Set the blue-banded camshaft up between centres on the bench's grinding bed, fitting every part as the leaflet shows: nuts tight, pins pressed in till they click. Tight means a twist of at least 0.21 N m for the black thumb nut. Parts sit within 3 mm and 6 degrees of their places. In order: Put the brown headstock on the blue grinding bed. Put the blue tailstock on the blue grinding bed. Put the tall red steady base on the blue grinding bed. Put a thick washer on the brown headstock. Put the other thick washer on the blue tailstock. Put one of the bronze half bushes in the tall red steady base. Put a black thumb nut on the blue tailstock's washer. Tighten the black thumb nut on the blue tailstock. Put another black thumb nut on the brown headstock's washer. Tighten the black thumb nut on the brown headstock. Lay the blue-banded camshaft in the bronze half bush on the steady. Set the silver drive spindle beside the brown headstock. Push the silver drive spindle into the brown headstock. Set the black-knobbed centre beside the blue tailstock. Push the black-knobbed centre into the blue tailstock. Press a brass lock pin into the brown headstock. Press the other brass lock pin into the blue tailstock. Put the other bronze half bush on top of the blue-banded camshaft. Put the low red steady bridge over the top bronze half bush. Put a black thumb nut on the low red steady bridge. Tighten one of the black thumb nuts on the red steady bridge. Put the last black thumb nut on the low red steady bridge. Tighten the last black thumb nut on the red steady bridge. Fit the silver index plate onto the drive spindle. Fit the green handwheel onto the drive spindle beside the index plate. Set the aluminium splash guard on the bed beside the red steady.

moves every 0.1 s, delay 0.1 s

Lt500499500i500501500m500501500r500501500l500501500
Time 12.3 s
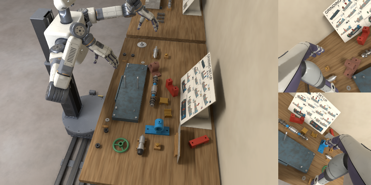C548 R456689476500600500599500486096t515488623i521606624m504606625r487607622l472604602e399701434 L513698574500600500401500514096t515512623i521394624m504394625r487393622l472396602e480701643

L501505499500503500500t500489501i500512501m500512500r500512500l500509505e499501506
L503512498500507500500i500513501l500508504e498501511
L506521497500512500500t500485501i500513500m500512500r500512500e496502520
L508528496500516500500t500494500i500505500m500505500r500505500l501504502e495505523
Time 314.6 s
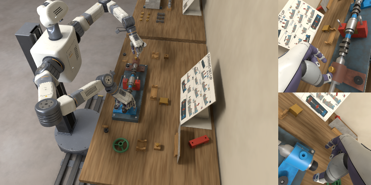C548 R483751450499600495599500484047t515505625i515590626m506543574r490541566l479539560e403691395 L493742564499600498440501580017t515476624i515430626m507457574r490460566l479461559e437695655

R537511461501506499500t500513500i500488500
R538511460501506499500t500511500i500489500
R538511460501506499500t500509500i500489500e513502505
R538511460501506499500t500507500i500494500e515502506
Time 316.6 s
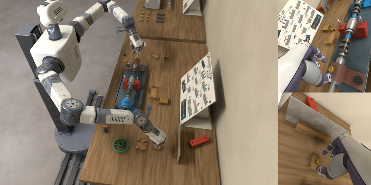C548 R525774406500600500592500461018t515523625i515570626m506543575r490540566l478539560e424701404 L493742564499600498440501580017t515476624i515430626m507457574r490460566l479461559e437695655

R500510500
R499504500
R500500500
hold
hold
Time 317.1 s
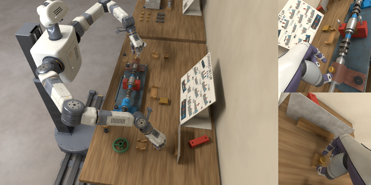C548 R525777405500600500592500461018t515523625i515570626m506543575r490540566l478539560e424702404 L493742564499600498440501580017t515476624i515430626m507457574r490460566l479461559e437695655

Rt500506500i500494500
hold
Rt500506500i500494500
Rt500505500i500494500
Rt500505500i500494500
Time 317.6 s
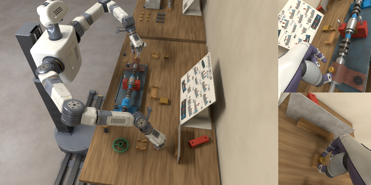C548 R525777406500600500592500461008t515530625i515563626m506543575r490540566l478539560e424702404 L493742564499600498440501580017t515476624i515430626m507457574r490460566l479461559e437695655

Rt500505500i501493500
Rt500503499i501495499
Rt501511497i502488496m500500498r500500498l501500498
Rt502518493i503482492m500500497r500500497
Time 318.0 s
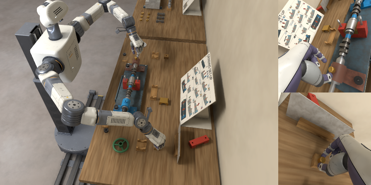C548 R525776406500600500592500461005t515531625i516560626m506543574r490540566l478539559e424702404 L493742564499600498440501580017t515476624i515430626m507457574r490460566l479461559e437695655

Rt502521492i503481492m500500497l501500497
Rt502522492i503480492m500500497r500500497
Rm500500497r500500497l501500498
Rm500500497l501500498
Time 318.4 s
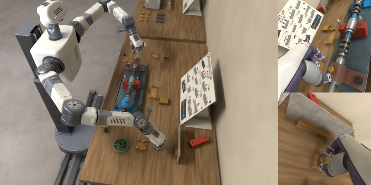C548 R525777406500600500592500461004t515532624i516559626m506544570r490540562l479539556e424702404 L493742564499600498440501580017t515476624i515430626m507457574r490460566l479461559e437695655

Rm500500497r500500497l500500498
hold
R500498500m500500497r500501497l500500498
R500492500
R500484500m500500497r500501498l500501498
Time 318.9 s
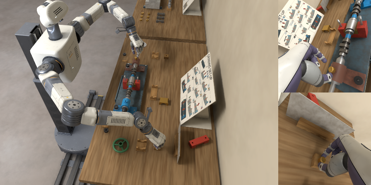C548 R525776406500600500592500461004t515532624i516559626m506544566r490541558l479540553e424702404 L493742564499600498440501580017t515476624i515430626m507457574r490460566l479461559e437695655

R500477500
R498475502500501500500m500500497r500501498
R490473513500505500500
R481474525500510500500m500501498r500501499l500501499
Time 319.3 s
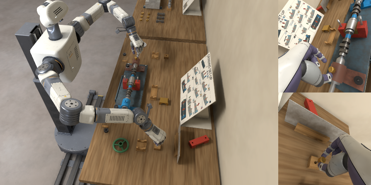C548 R524767407500600500591500459004t515532624i516559626m506544563r490542557l478540552e421698403 L493742564499600498440501580017t515476624i515430626m507457574r490460566l479461559e437695655

R472476537500514500500e489480496
R467479542500516500500
R465481546500517500500 L500500500
R465482546500518501500
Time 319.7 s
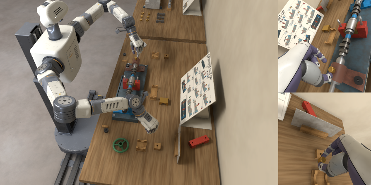C548 R512758422501600499581499442005t515532624i516559626m506545562r490542556l478541551e418691401 L493742564499600497440501580017t515476624i515430626m507457574r490460566l479461559e437695655

R465481546500518501500
R465481546500517501500
R465481546500517501500
R465482546500518501500e517481518
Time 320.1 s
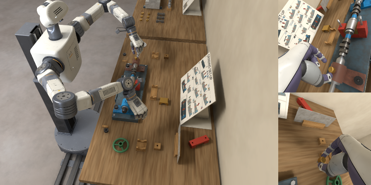C548 R498750440501600499566499425005t515532624i516559626m506545562r490542556l478541551e420686404 L493742564499600498440501580017t515476624i515430626m507457574r490460566l479461559e437695655

R466481546500518501500e519479521
R466482546500517501500
R467482545500516501500
R469485541500515501500e518474529
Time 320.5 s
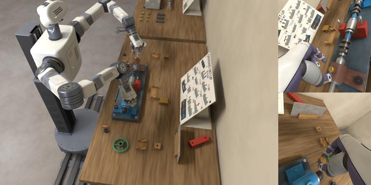C548 R485743457501600499547498412005t515532624i516559626m506545562r490542556l478541551e427679413 L493742564499600498440501580017t515476624i515430626m507457574r490460566l479461559e437695655

R478497529500511501500e514479525
R488509516500506501500e510491515
R495512506
R499506501500501501500
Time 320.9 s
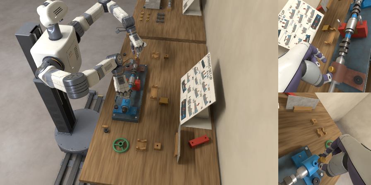C548 R479744465501600498537498407005t515532624i516559626m506545562r490542556l478541551e432674419 L493742564499600498440501580017t515476624i515430626m507457574r490460566l479461559e437695655

hold
hold
hold
hold
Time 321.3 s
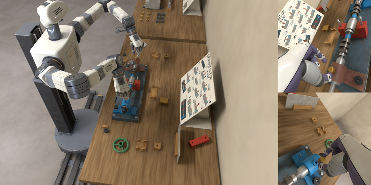C548 R479744465500600498537498407005t515532624i516559626m506545562r490542556l478541551e432674420 L493742564499600498440501580017t515476624i515430626m507457574r490460566l479461559e437695655

hold
R500502500
R500504501500499499500
R500506501
R500505501t504521493r499501499
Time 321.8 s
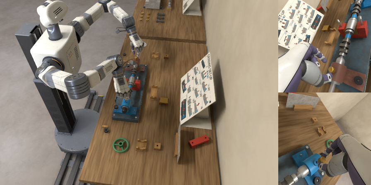C548 R479745465501600498538498407005t515532624i516559626m506545562r490542556l478541551e432674420 L493742564499600498440501580017t515476624i515430626m507457574r490460566l479461559e437695655

R500505500
R500505500
R500505500
R500505500
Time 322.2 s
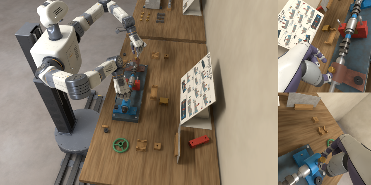C548 R479747465501600498538498407005t516533624i516559626m506545562r490543556l478541551e433676420 L493742564499600498440501580017t515476624i515430626m507457574r490460566l479461559e437695655

hold
R500504500
R500502500
hold
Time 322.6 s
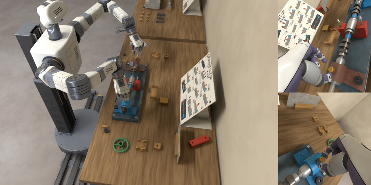C548 R479748465501600498538498407005t516533624i516559626m506545562r490543556l478541551e433676420 L493742564499600498440501580017t515476624i515430626m507457574r490460566l479461559e437695655

hold
R500502500t503530487i506470485m500500501r500500501
R500503500500500499500t505538481i508463479
R500505500t505539480i508462478
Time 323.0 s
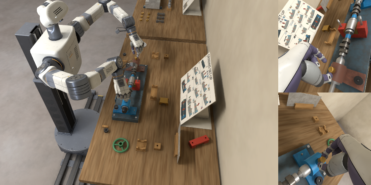C548 R479749465502600498538498407004t516533624i516559626m506545563r490543556l478541551e433676420 L493742564499600498440501580017t515476624i515430626m507457574r490460566l479461559e437695655

R500506500500501498500r500501500
R500506500501501498500m500500499
R500507500501500498500
R500508500
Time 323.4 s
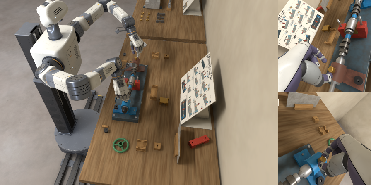C548 R479749465505600499537497407003t515534624i516560626m506545563r490543556l478541551e433677419 L493742564499600498440501580017t515476624i515430626m507457574r490460566l479461559e437695655

R500510500501500499500
R500509500
hold
hold
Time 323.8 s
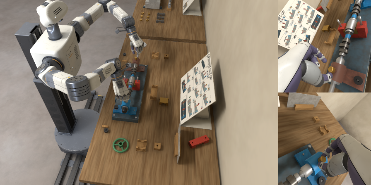C548 R479751465506600499537497407003t515534624i516560626m506545562r490543556l478541551e433678419 L493742564499600498440501580017t515476624i515430626m507457574r490460566l479461559e437695655

hold
R501501500500500500500
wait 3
R500500500
hold
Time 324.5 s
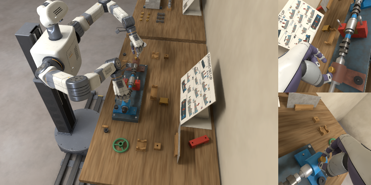C548 R479750465506600499537497407003t515534624i516560626m506545562r490543556l478541551e433677419 L493742564499600498440501580017t515476624i515430626m507457574r490460566l479461559e437695655

hold
hold
R500500500
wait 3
Rt504531486i506467483
Rt501512496i502487495
Rt500499500i500501500
Rt500497500i500503500
Rt500496500i499504500
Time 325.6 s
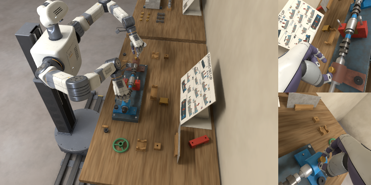C548 R479750465506600499537497407006t515532624i516561626m506545562r490543556l478541551e433677419 L493742564499600498440501580017t515476624i515430626m507457574r490460566l479461559e437695655

Rt500491500i499509499m500500502r500499502l500499503
Rm500499507r500497504
Rt500496500i500505500m500499505r500496505l501498506
Ri500501500m500499508r500499505
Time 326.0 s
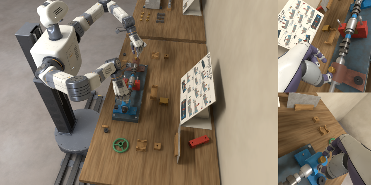C548 R479750465506600499537497407018t515524624i515570625m507544567r490541559l478540554e433677419 L493742564499600498440501580017t515476624i515430626m507457574r490460566l479461559e437695655

Ri500499500m500500506r500500504l500500503
Rr500501503l500500502
R500495500r500500502
R500490500m500500501r500500502
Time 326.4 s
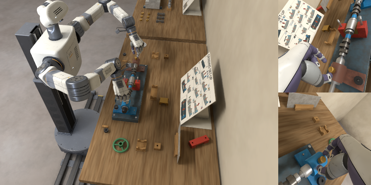C548 R479750465506600499537497407018t515524624i515570625m507544573r490541564l478539558e433677419 L493742564499600498440501580017t515476624i515430626m507457574r490460566l479461559e437695655

R500485500l501500501
R500484500
R500489500
hold
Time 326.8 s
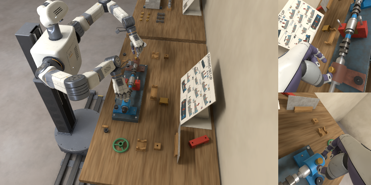C548 R479745465506600499537497407017t515524624i515570625m507543574r490540566l479539559e431675418 L493742564499600498440501580017t515476624i515430626m507457574r490460566l479461559e437695655

hold
R500500500
Rt500497501i500504501m499500504r500500501
Rt500487502i500513502m499504520r500496510l500499504
Rt500474501i501527500m497525542r499505534l501499523
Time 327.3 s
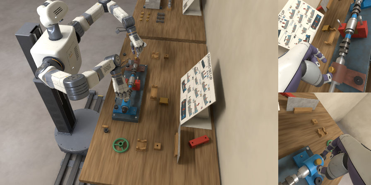C548 R479744465506600499537497407020t515522625i515572626m506543576r490540567l479539560e431675418 L493742564499600498440501580017t515476624i515430626m507457574r490460566l479461559e437695655

Rt500470498i505529498m497549545r497538553l497520545
Rt500476497i506518498m499557529r498564543l491554541
Ri505511498m501535509l492559521
Rm501519500r500533501l496544498
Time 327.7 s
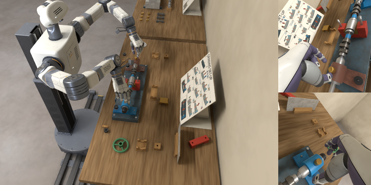C548 R479744465506600499537497407093t515490624i520602625m503595626r487585623l473573609e431675418 L493742564499600498440501580017t515476624i515430626m507457574r490460566l479461559e437695655

Rr500513498l501517494
Rm500505500l501508496
R502500499t500504501i500495501m500494500r500496500l500495502 L500499500
R510503495500503501500t500511501i500488501m500487500r500488500l500489504 L500495500501500500500
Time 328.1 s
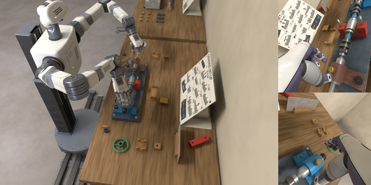C548 R479744465506600499537497407096t515488623i521606624m504606625r487606622l473600604e431675418 L493742564499600498440501580017t515476624i515430626m507457574r490460566l479461559e437695655

R521506489500506501500t500515501i500486501m500488500r500488500 L500491500502500499500
R535510482501509501500t500513500i500488500m500488500r500489500l500494501 L500489499
R545512476501512501500t500512500i500489500m500489500r500489500l499499499 L500490499502500499500
R550514473500514501500t500508500i500495500m500496500r500493500l499502499 L501493499501500500500
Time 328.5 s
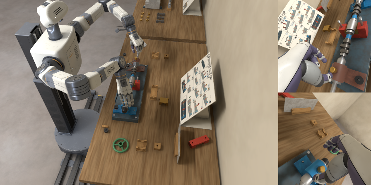C548 R488747461505600500529498404071t515504624i521590625m504590625r488591622l474584611e434678420 L493739564500600499440501580017t515476624i515430626m507457574r490460566l479461559e437694654

R552515472500515501500t500504500i500497500m500497500r500498500
R553515473500514501500t500510500i500495500m500497500r500498500l499503498
R554514472500514501500t501523497i499487499m500492499l499503498
R553514472500514500500t500504500i500498500m500499500l499503498
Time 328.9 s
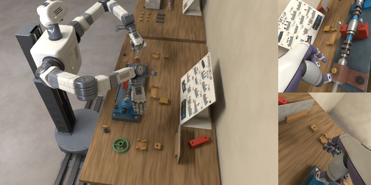C548 R508752450502600499510499400055t515514624i521583625m504584625r488585622l474583611e443685427 L494738564500600500440500580017t515476624i515430626m507457574r490460566l479461559e437693654

R552514473500514500500t500492500i500503500m500501500
R546516476500513500500
R541518480500511500500i500503500
R530521485500508500500
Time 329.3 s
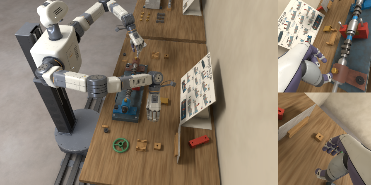C548 R527758440500600500491500400056t515512624i521582625m504584625r488584622l474583611e453696442 L494738564500600500440500580017t515476624i515430626m507457574r490460566l479461559e437693654

R518522491
R508519496499502499500 L499500500
L499500500
R500503500
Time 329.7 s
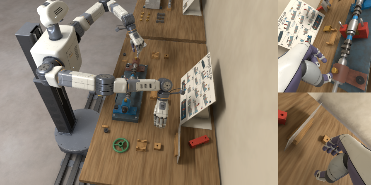C548 R534766436500600500485500401058t515511624i521583625m504584625r488584622l474583611e456703450 L493738564500600500440500580017t515476624i515430626m507457574r490460566l479461559e437693654

R500500500
hold
hold
hold
B500506500
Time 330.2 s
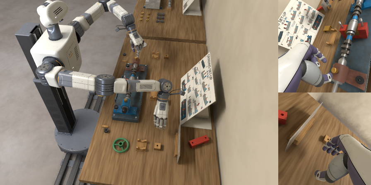C548 R534766436500600499485500401058t515511624i521583625m504584625r488584622l474583611e456703449 L493738564500600500440500580017t515476624i515430626m507457574r490460566l479461559e437693654

B500519500
B500534500
B500547500
B500557500
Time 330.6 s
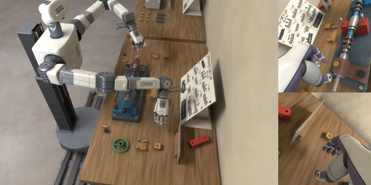C548 R535766447500600500485500401058t515511624i521583625m504584625r488584622l474583611e458703461 L495738575500600501440500580017t515476624i515430626m507457574r490460566l479461559e439693666

B500563500
B500564500
B500562500
B500557500
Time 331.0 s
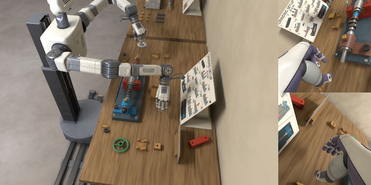C548 R539766474500600499485500401058t515511624i521583625m504584625r488584622l474583611e461703487 L499738601500600500440500580017t515476624i515430626m507457574r490460566l479461559e443693692

B500546501
B500533501
B500519500
hold
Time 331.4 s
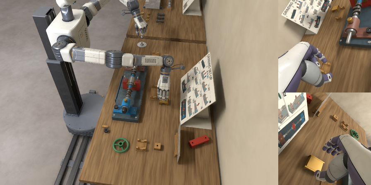C548 R542766490500600499485499401058t515511624i521583625m504584625r488584622l474583611e464703502 L501738618500600500440500580017t515476624i515430626m507457574r490460566l479461559e445693707

hold
hold
hold
hold
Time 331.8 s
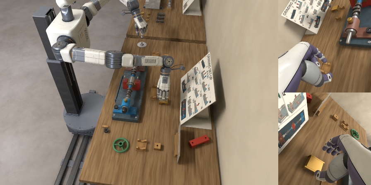C548 R541766488500600500485500401058t515511624i521583625m504584625r488584622l474583611e464703502 L501738616500600500440500580017t515476624i515430626m507457574r490460566l479461559e445693706

hold
hold
hold
hold
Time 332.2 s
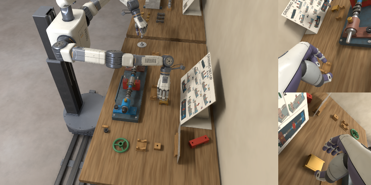C548 R541766489500600500485500401058t515511624i521583625m504584625r488584622l474583611e464703502 L501738616500600500440500580017t515476624i515430626m507457574r490460566l479461559e445693707

hold
R500508500
R500517500
R500525500
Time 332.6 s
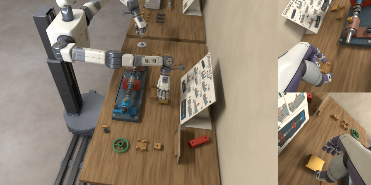C548 R541769489500600500485500401058t515511624i521583625m504584625r488584622l474583611e464705502 L501738617500600500440500580017t515476624i515430626m507457574r490460566l479461559e445693707

R500526500
R499524500
R500518500
R500510500
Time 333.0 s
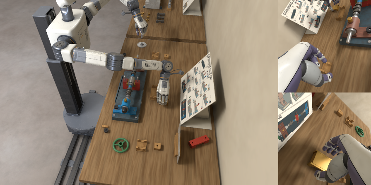C548 R541778489500600500485500401058t515511624i521583625m504584625r488584622l474583611e464710504 L501738616500600500440500580017t515476624i515430626m507457574r490460566l479461559e445693707

hold
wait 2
Rt500506500i500495500m500495500r500495500l499503498
Rl499503498
Ri500495500m500495500r500495500l499503498
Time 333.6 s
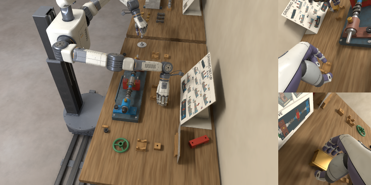C548 R541779489500600499485500401053t515513624i521581625m504581625r488582622l474582611e464711504 L501738616500600500440500580017t515476624i515430626m507457574r490460566l479461559e445693707

Rt500504500i500495500m500495500r500495500l499504498
Rt500504500i500495500m500495500r500495500l499504498
Ri500495500m500496500r500495500l499508498
Rt500499500i500495500m500496500r500495500
